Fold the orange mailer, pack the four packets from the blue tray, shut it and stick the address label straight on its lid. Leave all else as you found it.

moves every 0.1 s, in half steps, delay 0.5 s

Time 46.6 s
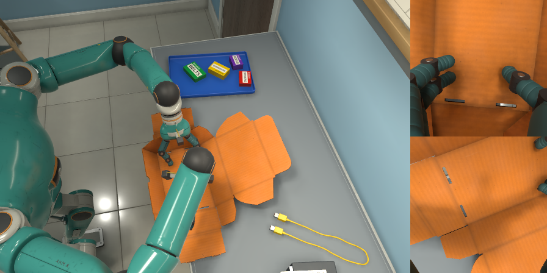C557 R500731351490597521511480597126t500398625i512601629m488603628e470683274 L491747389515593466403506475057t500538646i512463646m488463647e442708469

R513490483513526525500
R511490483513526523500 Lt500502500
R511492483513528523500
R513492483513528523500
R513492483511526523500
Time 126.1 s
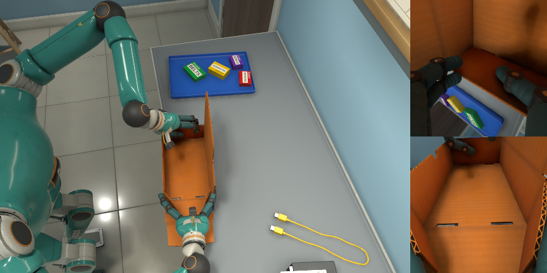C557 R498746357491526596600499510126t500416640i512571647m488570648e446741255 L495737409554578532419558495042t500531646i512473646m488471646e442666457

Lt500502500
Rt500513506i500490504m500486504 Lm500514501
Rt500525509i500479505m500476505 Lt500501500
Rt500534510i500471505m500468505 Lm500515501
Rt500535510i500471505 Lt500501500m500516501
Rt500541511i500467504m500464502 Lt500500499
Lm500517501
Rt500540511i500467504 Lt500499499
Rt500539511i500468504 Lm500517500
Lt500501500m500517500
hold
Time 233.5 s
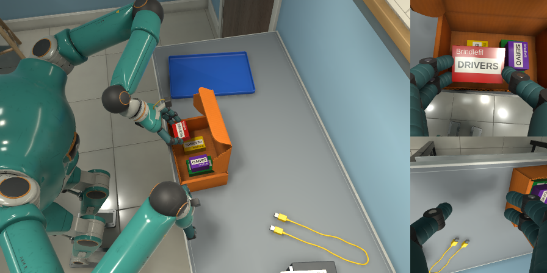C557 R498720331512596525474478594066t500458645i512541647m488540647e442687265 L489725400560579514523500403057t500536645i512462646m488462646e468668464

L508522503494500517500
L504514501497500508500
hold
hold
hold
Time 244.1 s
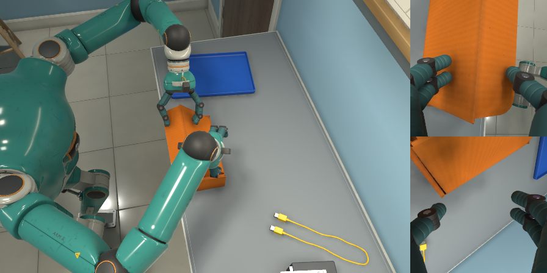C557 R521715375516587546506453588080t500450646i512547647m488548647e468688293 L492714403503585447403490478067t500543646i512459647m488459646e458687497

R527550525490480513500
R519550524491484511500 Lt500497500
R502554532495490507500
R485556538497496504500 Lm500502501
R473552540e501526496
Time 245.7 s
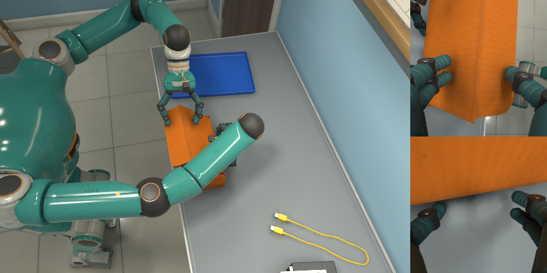C557 R525743395478593531486466593080t500451646i512548647m488548647e478696332 L492715403504585447403491478065t500541646i512459647m488459647e457687498

L502542498504502503500t500497500
L491540493509502507500
L491530493t500494501i500503500m500506501
Lt500492500i500505499m500509501
Ri500501499 L500520498501500508500t500492500i500505499
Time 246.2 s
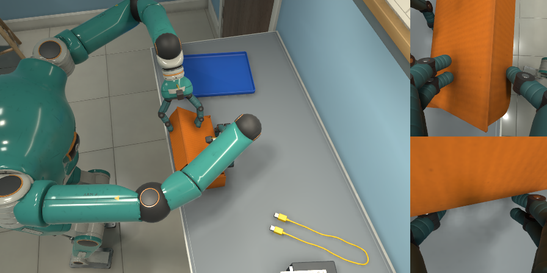C557 R524743394479593531487466593080t500451646i512548647m488548647e478697330 L494723404517586451403508479067t500544645i512459647m488460646e456688499

Lt500494500
Li500501500
Ri500502500 L500516498499500506500t500493500i500501500m500511501
R500500500500500500500 L502504500500502500500t500492499i500502500
R500500500 L504490501501502496500i500501500
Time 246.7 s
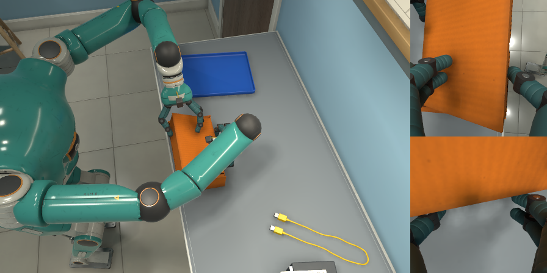C557 R524743394479593531487466593080t500451646i512547647m488548647e478697330 L493726403517588455402509480068t500543645i512462646m488453645e458689498

L510488501500500500500t500495499i500499500m500509500
L516496502497500508500t500497500m500504500
L519502504497500510500t500498500i500497500m500501500
L519506504497500510500t500498500m500499500
L510512503500500500500t500497500i500497500
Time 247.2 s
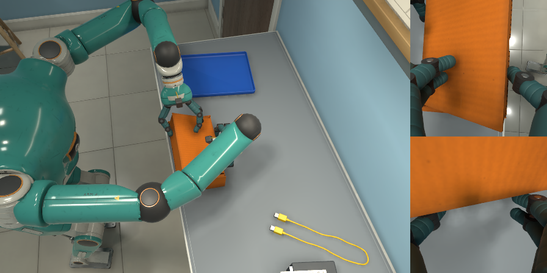C557 R524743394479593531487466593081t500451646i512548646m488548647e478697330 L493726403518588456402511482064t500542645i512465646m488457646e458688497

L502516502503498490500
Ri500501501 L500512500t500492500i500500501m500501500
Lt500487499i500504500m500503500
L504506501t500485499i500505500m500504500
Ri500501500
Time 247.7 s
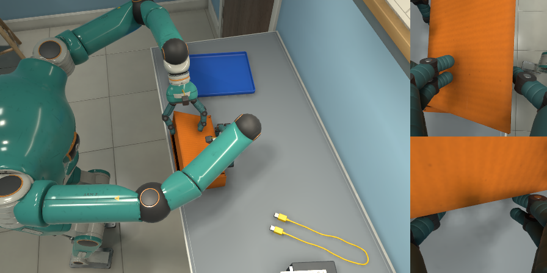C557 R524743394479593531487466593081t500451646i512548646m488548647e478697330 L496726403514588455402506482068t500546645i512462646m488459646e459689496

Lt500490500
Lt500495500i500499500m500503500
Lt500497500i500497500m500502500
Lt500499500i500496500
L504508501t500499500m500501500
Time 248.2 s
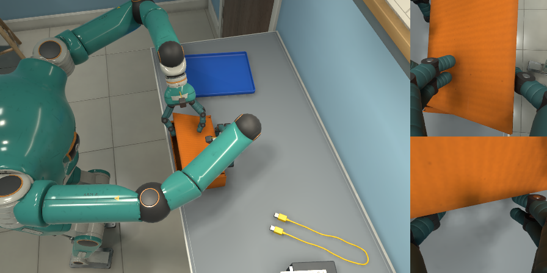C557 R524743394479593531487466593080t500451646i512548647m488548647e478697330 L496727403517588456402510482063t500542645i512465646m488459646e458689497

Ri500501499 L504514501498500502500i500497500
L500518502499500504500t500497500m500501501
L496518501499500508500t500494500i500500501m500502501
Ri500502500 L496516501t500490499i500503500m500506501
Lt500489499i500504500m500508501
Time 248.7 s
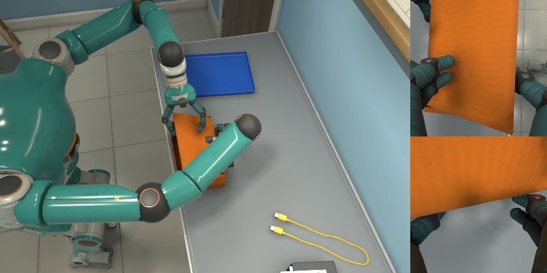C557 R524743394479593531487466593080t500451646i512548647m488548647e478697330 L496727403518588456402510482067t500544645i512463646m488459646e458689497

Lt500488499i500504499m500509501
L502514502499498508500t500487500i500504500m500510501
Lt500486499i500504500m500512501
hold
Lt500492499i500499500m500510501
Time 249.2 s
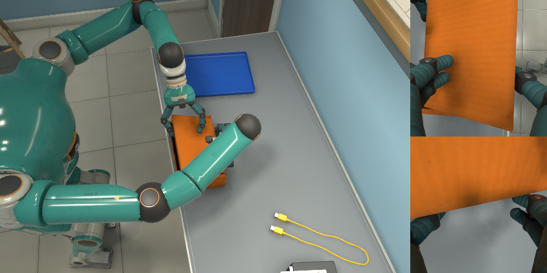C557 R524743394479593531487466593081t500451646i512548646m488548647e478697330 L495728403517588455402510482069t500545645i512464646m488456645e458690498

Ri500501500 Lt500494499i500497500m500508501
Lt500496500i500496500m500507501
L500516500499500510500
L494514501497500521500t500497500i500496500m500505501
L490514499494498531500t500499499i500494500m500503501
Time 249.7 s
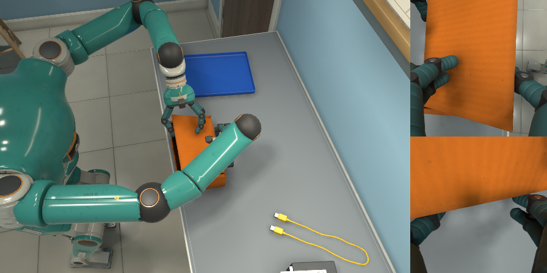C557 R524743394479593531487466593081t500451646i512548646m488548647e478697330 L495728403517588455402510482063t500542646i512468646m488456645e458690498

L494512499495498537500t500500499i500493500m500503501
L500510502493500539500
L506502501493500537500i500496500m500506501
Ri500499500 L512500502494500529500
L516504502499500506500m500506501e505496491
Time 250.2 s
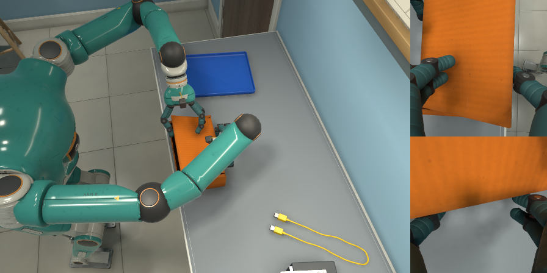C557 R524743394479593531487466593080t500451646i512548646m488548647e478697330 L494728403510588453402501482071t500545646i512462646m488452645e458691497

R505494495 L516510502504500483500
R521468475500502500500 L510512501504500471500
R534442453 L502512502504500469500t500500501m500498501
R532432435 L498510500506498469500m500495501
R521438425 L498510500506498469500m500493501
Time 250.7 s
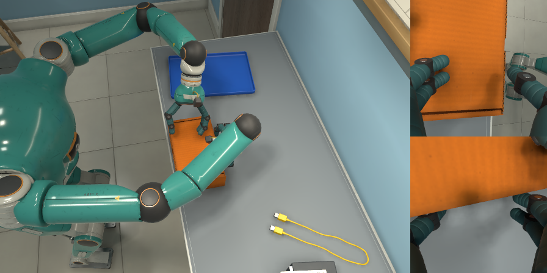C557 R524743394479593531487466593081t500451646i512549646m488548647e478697330 L495728404489586450404477482070t500544645i512457646m488457646e461694493

R516440417 L498510498506500469500m500493501
R515446426 L496508499507500473500m500496500
R509468459 L498506500504500483500m500499499
hold
R502502500
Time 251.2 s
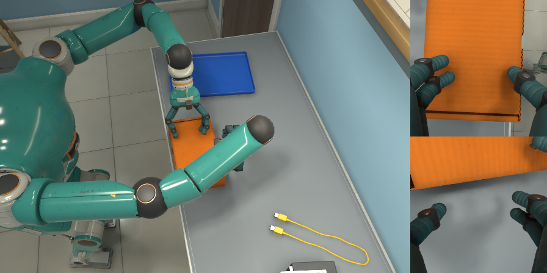C557 R530729381479593531488466593080t500451646i512548646m488548647e478689328 L497731404516588455402508481069t500544646i512457646m488460647e458691497

hold
R501500496499498496500t500505500i500495500m500495500 L502508500t500495500i500505500m500505500
R503496479496490486500t500512500i500488500m500488500 L500494500t500488500i500512500m500512500
R505490461495484476500i500488500m500488500 L500476500t500488500i500512500m500512500
R504488453494482471500t500509500i500488500m500488500 L500462500t500488500i500512500m500512500
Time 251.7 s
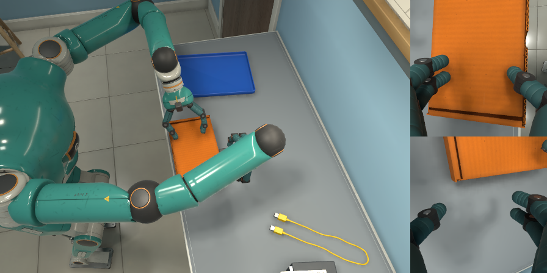C557 R532722371479593531488466593080t500451646i512548646m488548647e477685325 L497731404527586457404521482071t500544645i512457646m488457647e457690499

R504488451494480469500t500511500i500488500m500488500e481490428 L498462500500498500500t500488500i500512500m500512500e502490498
R504486453496480470500t500511500i500488500m500488500 L501474504495486509500t500495499i500504500m500504499e496484501
R504486453494480471500t500512500i500490500m500490500 L501484508492476517500t500484495i500512497m500512497
R504488451494480471500t500509498i500493499m500493499 L503488508490470519500t500497500i500501500m500502500
R504490451494480470500t500503500i500497500m500497500 L503492508491470521500t500487497i500510498m500510498
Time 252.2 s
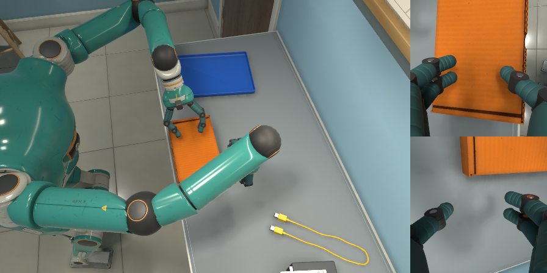C557 R533720364491596526473473592058t500462646i512536647m488536647e475684314 L497726404527586457404521482048t500533646i512468646m488468647e457688498

R506488453494480470500t500509497i500493498m500493498 L503492508493470521500t500504502i500497501m500498501
R506488453494480470500t500518494i500486496m500486496 L501492510492470519500i500499501m500498501
R504490451494480471500t500505499i500496499m500496499 L501492510490472519500t500507502
R504490451496482470500t500493503i500505502m500505502 L503492510491472521500
R506490453496482470500t500488504 L503492508491470521500
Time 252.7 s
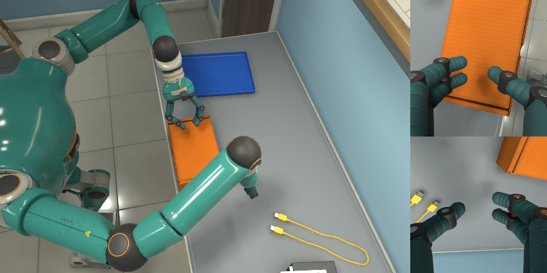C557 R534717350514597521450489586031t500476645i512523646m488523646e469683296 L497722406524587457408506460024t500520644i512478645m488479645e456685499

R506490451494480471500 L503490508490470519500
R504490451494480470500e455496451 L503490510492470519500
R504490453492482471500 L503492510493472521500
R504496453487484474500 L503492510491472521500
R506504453481488474500 L501492510490470519500e491488507
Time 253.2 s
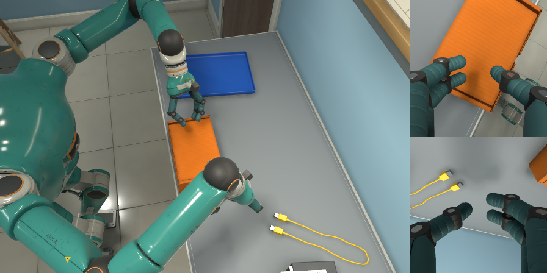C557 R536714337537590521434510575025t500479645i512521646m488521646e459684281 L498719408519588456424485437030t500524645i512477646m488477646e456685499

R506506453477490475500 L501492510492470519500e491488507
R504506453477490475500 L503490510492472519500
R506508453477490475500 L503492510491470521500
R506506453476490473500 L503492508490470519500
R504506453477490475500 L501492508490472519500
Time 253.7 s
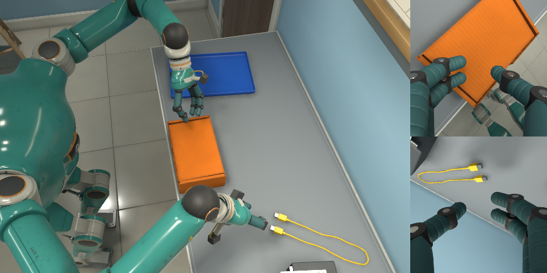C557 R538712324556580519429536561030t500476645i512523647m488523647e447684270 L498717411516587454449467420030t500524645i512477646m488477646e454683501

R504506453477490475500 L503492510490472519500
R506506453477490475500 L503492510491470521500
R506506453477490475500 L503492510493470521500
R506506453478490473500 L501492510492472519500
R506506453478490473500 L501492508492474517500
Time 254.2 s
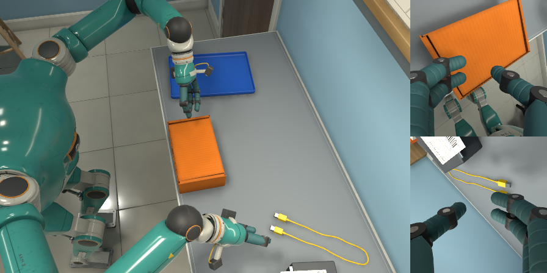C557 R540713310573568508436564542030t500476645i512523647m488523647e437684263 L499714413513586450480453414030t500524645i512477646m488477646e452682503

R506508453477490475500 L501496504495484511500
R506508453477490475500 L500498502
R506506451477490475500
R504506455479492477500 L500500500500500500500
R503504475488494485500
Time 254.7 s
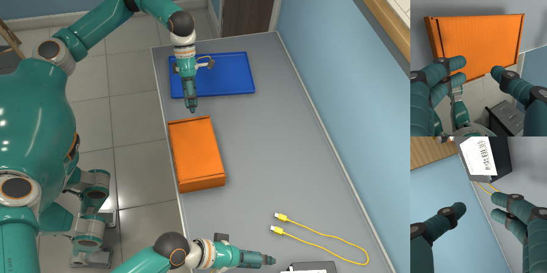C557 R542714297587549504451585520030t500476645i512523647m488523647e426683258 L499712415511584447514446417030t500524645i512477646m488477646e450682504

hold
hold
R500506502
R505536505499502492500
R509566509500502486500
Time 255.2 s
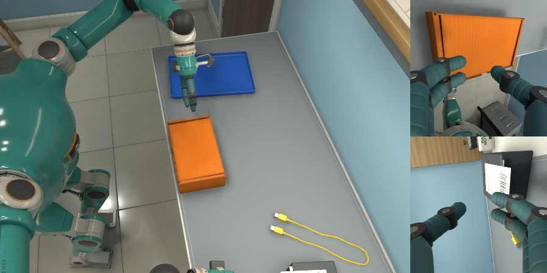C557 R543716286595531504469595499030t500476645i512523647m488523647e420683256 L499712416511584447517446418030t500524645i512477646m488477646e450682505

R517574510502500482500e528568498
R527568509501500480500e530582500
R533554504502502484500e529574506
R539528505501500490500
R540512501
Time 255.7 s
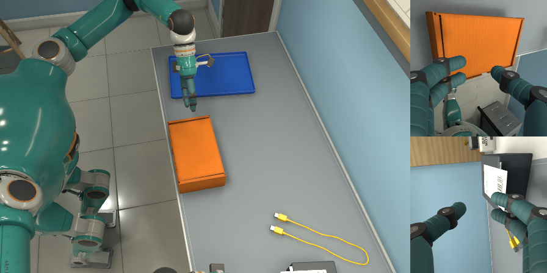C557 R544723287597526503474597499030t500476645i512523647m488523647e423687256 L499712416511584447516446418030t500524645i512477646m488477646e450682505

R540506501
R529500502
hold
R502500500
hold
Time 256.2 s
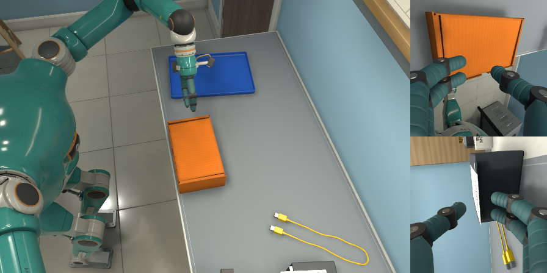C557 R554734289599514504486599500030t500476645i512523647m488523647e431704258 L499712416511584447516446418030t500524645i512477646m488477646e450682505

Rt500501500i500498500m500498500
Rt500505500i500495500m500494500
Ri500495500
Rt500505500i500495500m500494500
Rt500505500i500495500m500494500
Rt500505500i500495500m500494500
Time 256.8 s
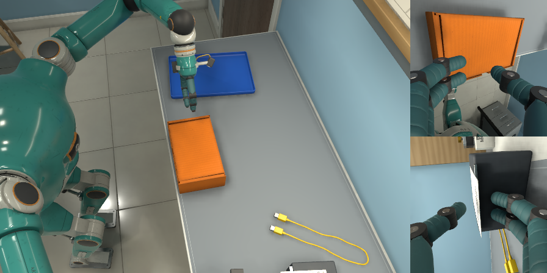C557 R557735289599514504486599499030t500476645i512523647m488523647e433705259 L499712416511584447516446418030t500524645i512477646m488477646e450682505

Rt500504500i500495500m500494500
Rt500505500i500495500m500494500
Rt500504500i500495500m500494500
Rt500505500i500494500m500494500
Rt500505500i500494499m500495499
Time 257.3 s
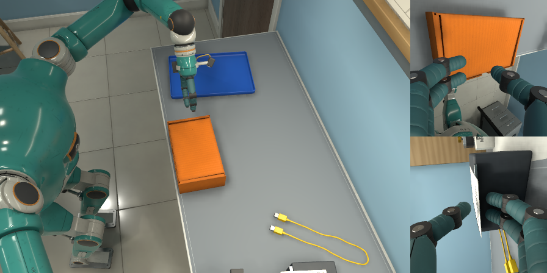C557 R557735289599514504486599499014t500484645i512516647m488514647e433705259 L499712416511584447516446418030t500524645i512477646m488477646e450682505

Rt500505500i500494499
Rt500501499i500498499
Rt500513494i500491496m500488495
Rt500523485i500482490m500479489
Rt500530480i500477487m500475485
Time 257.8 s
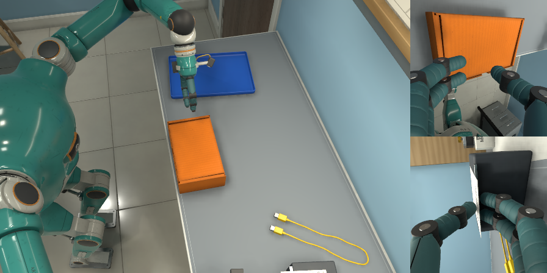C557 R557735289599514504486599499002t500489645i512509647m488507647e433705259 L499712416511584447516446418030t500524645i512477646m488477646e450682505

hold
Rm500475485
hold
Rt500528482
hold
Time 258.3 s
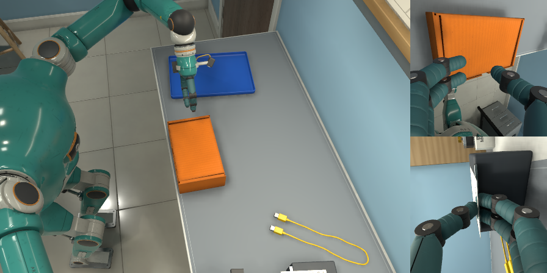C557 R558735289599514504486599499000t500493644i512504645m488504646e434705259 L499712416511584447516446418030t500524645i512477646m488477646e450682505

R498492500
R496480501
R494466501
R492456501
R484454498
R467456498
R453456498
R443456499
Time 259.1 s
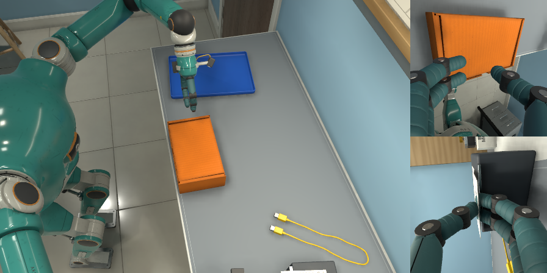C557 R557732289599514504486599499000t500493644i512504645m488504646e433703259 L499712416511584447516446418030t500524645i512477646m488477646e450682505

R458470499
R484488500
hold
L502500500
R500500500
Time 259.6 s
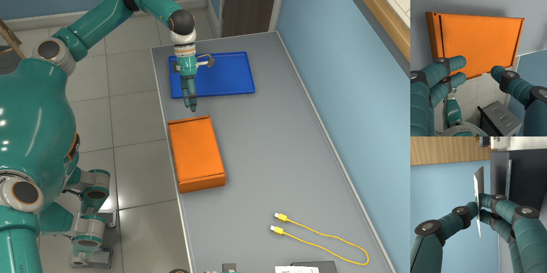C557 R549719289599514503486599500000t500493644i512504645m488504646e424690256 L499712416511584447516446418030t500524645i512477646m488477646e450682505

B497498500
B491492500
B484484500
B477477500
B472472500
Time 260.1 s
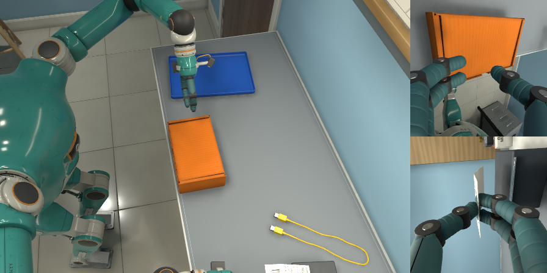C557 R545717289599514504486599500000t500493644i512504645m488504646e422688255 L500712416511584447517446418030t500524645i512477646m488477646e450682504

B468469500
B466468500
B467469500
B470471500
B474475500
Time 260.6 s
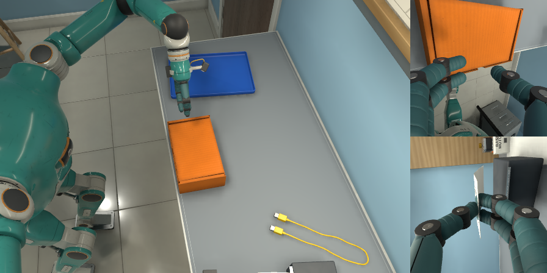C557 R537717281599514503486599499000t500493644i512504645m488504646e413688245 L492712408511584447517446418030t500524645i512477646m488477646e441682495

B480481500
B487488500
B495495500
hold
hold
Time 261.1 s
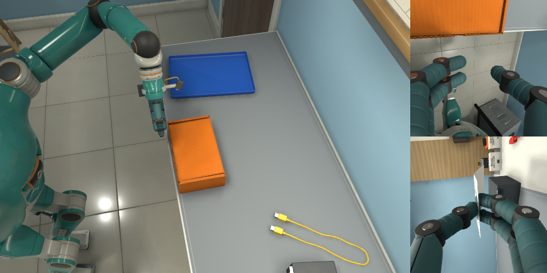C557 R520717263599514504486599500000t500493644i512504645m488504646e396688229 L474712390511584447516446418030t500524645i512477646m488477646e424682478

hold
hold
hold
hold
R493498543499498506500 L535504524
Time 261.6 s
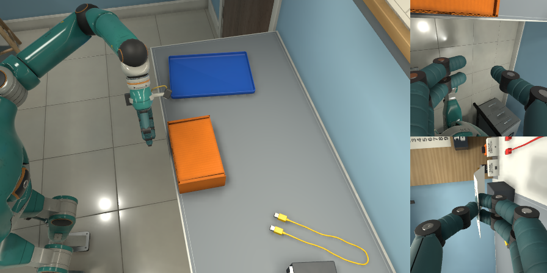C557 R516717259599514504486599499000t500493644i512504645m488504646e393688225 L470712386511584447517446418030t500524645i512477646m488477646e421682475

R487494584498494512500 L571508547
R485492603498492514500 L584510558
R485494601498492514500 L584510556
R482494599498494514500 L584510554
R484494599498494514500 L584508554500498500500
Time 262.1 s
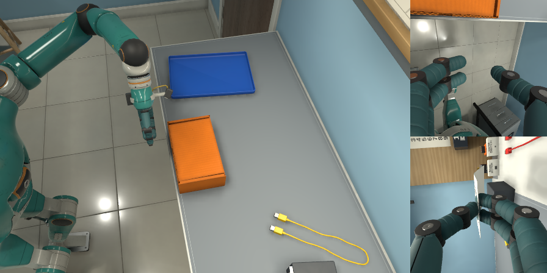C557 R516717259599515503485599499000t500493644i512504645m488504646e394688226 L471712386511584447516446418030t500524645i512477646m488477646e421682474

R485494601498492514500t500527483i500478487m500475485 L582508554
R485494601498492514500 L577508551
R484494599500494514500 L548506530
R484496599500494512500e564508546 L515504510
R484498599 L500500502
